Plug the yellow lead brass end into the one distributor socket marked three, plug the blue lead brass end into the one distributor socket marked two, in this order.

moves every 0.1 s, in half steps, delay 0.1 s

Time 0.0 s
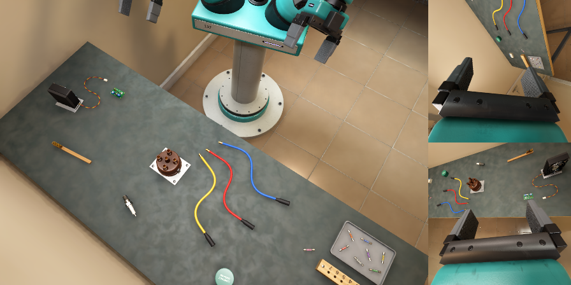C567 R440662417472559424412516545094 L553645370460567438586551500094

hold
L500500500512482516500
L500500500529454542500
L500500500539436558500
L500500500541432563500
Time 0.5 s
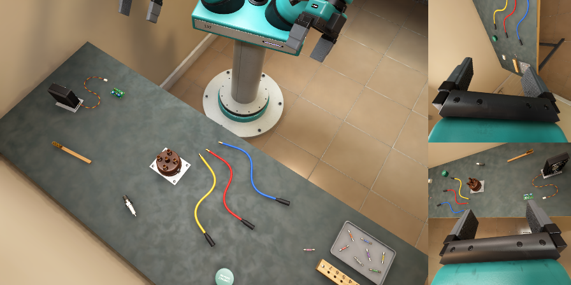C567 R440662417472559424412516545094 L553645370460568438571566526094

L500500500543430563500
L500500500543432563500
L500500500541432563500
L500502500541430563500
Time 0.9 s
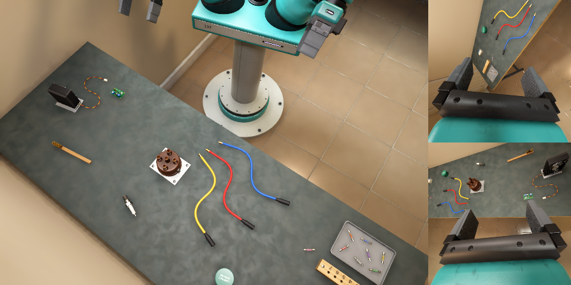C567 R440662417472559424412516545094 L553645370459568439509570571094

L500502500541432563500
L500500500543432563500
L500498492539436558495
L502498461526450537500
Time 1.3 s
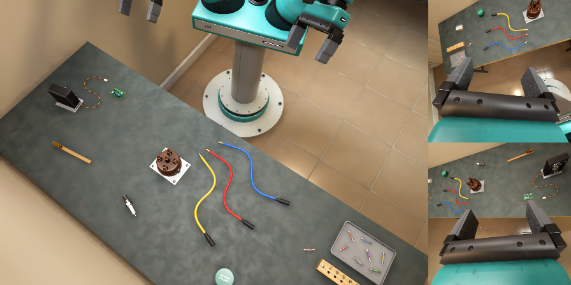C567 R440662417472559424412516545094 L553645369459568438443534575094

L504498426514464515491
L501500406510468507500
L503502403511466505494
L502508404513466506500
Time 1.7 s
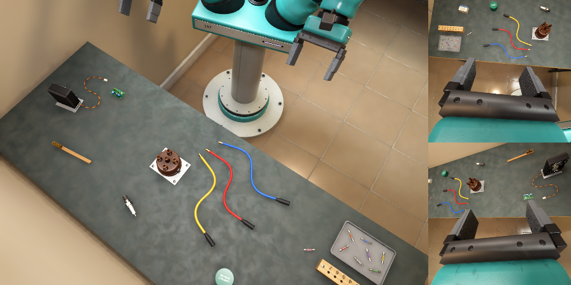C567 R440662417472559424412516545094 L554645353469570436419516557080

L500514410515466507496
L497520415517466505500
L495526421517466505495
L492532431517468505500
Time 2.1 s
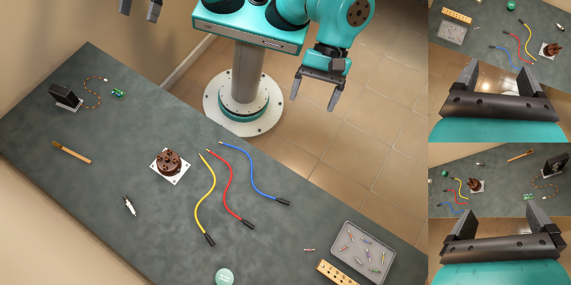C567 R440662417472559425412516545094 L553649334481577439407506536071

L488536436519468506495
L482542442521470506500
L480548450521470506495
L477550458523472507500
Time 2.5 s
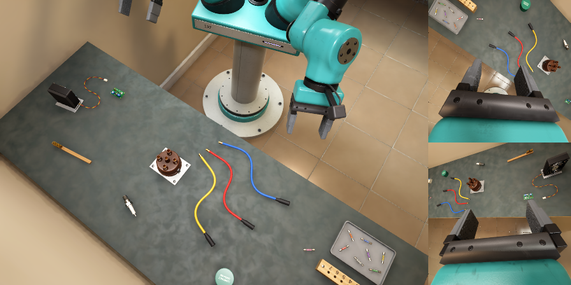C567 R440662417472559425412516545094 L550657321491585448401497513061

L472554462524472510496
L468556469524474510500
L466560475525476508495
L460564479527476508500
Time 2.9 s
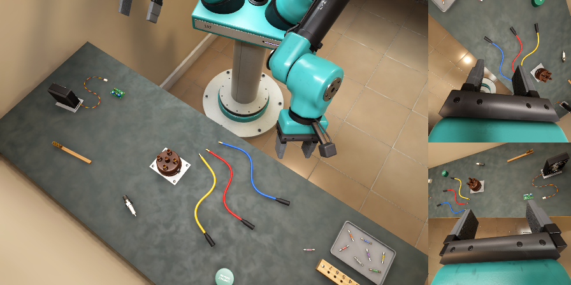C567 R440662417472559424412516545094 L544669313494593463401490491052

L454564486528476511495
L450564493530478511500
L448564499530480511495
L444566504530482511500
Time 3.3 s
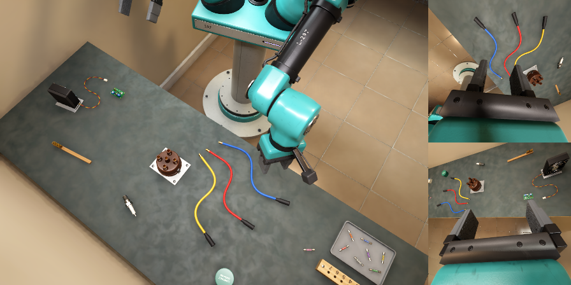C567 R440662417472559424412516545094 L534683311491598483405487471042

L443562508530484511495
L440562511532484512500
L437562516533486514496
L435560522533488514500
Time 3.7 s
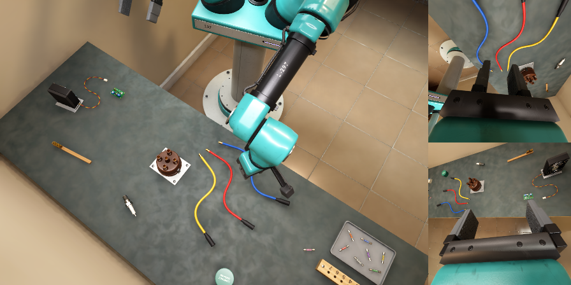C567 R440662417472559425412516545094 L521697313483599505411487456032

L436556524533490514500
L433556528535490515500
L436552531535492517500
L437548535535494517500
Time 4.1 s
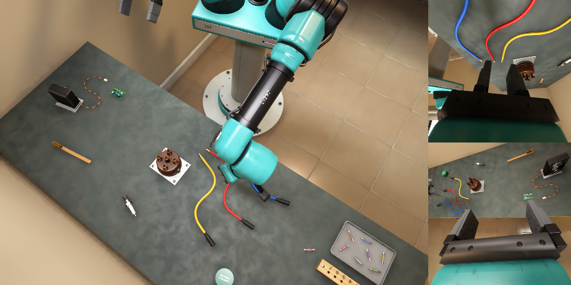C567 R440662417472559425412516545094 L506710318472592528416490446032

L441542536533494516500
L442538539533496516500
L448534541533498516500
L457528539531498514500
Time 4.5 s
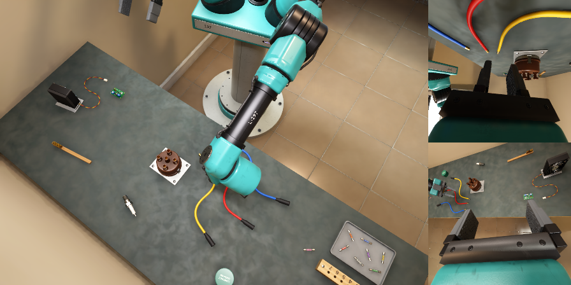C567 R440662417472559425412516545094 L493719327460578548419494441032

L469522534528500513500
L479514529522500509500
L487508523517500507500
L492504512509500505500
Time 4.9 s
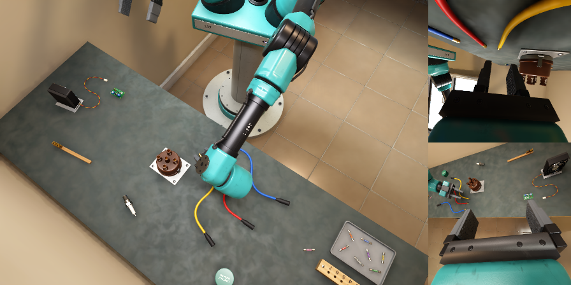C567 R440662417472559424412516545094 L487723334454564561420499440032

L499502502504500501500
L500500500
hold
L500504500500500500486
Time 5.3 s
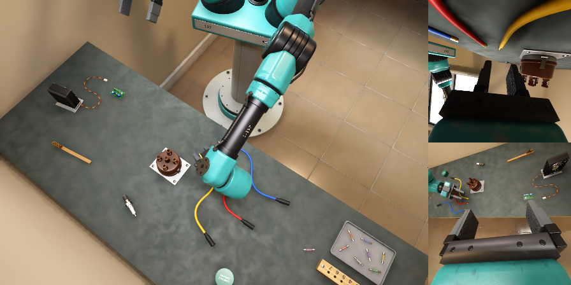C567 R440662417472559424412516545094 L486723335453561563420500440032

L504518501
L505532504500502500500
L503534503
L500530500
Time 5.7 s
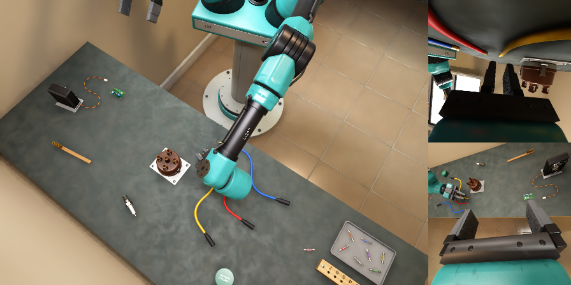C567 R440662417472559424412516545094 L487728335453561564419500441018

L500522500
L502514501
L502508501
hold
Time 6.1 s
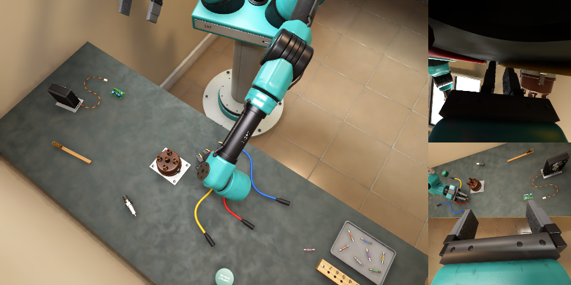C567 R440662417472559424412516545094 L487732335453561564419500441018

hold
L500504500498500499483
L500502500
L500502500500500500500
hold
L500502500
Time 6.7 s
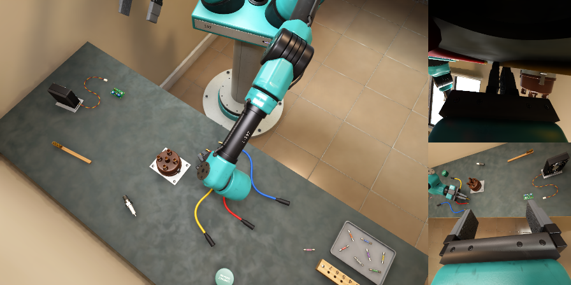C567 R440662417472559424412516545094 L487732335453561564419500441006

hold
hold
L496484493492504506500
L493466488486508512500
L493454483481512515500
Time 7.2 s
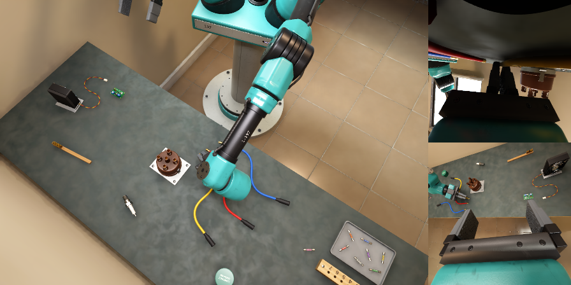C567 R440662417472559424412516545094 L486729334453562562418495443005

L491454483478516518500
L490454484475518520500
L490458484475518520500
L488462484475518520500
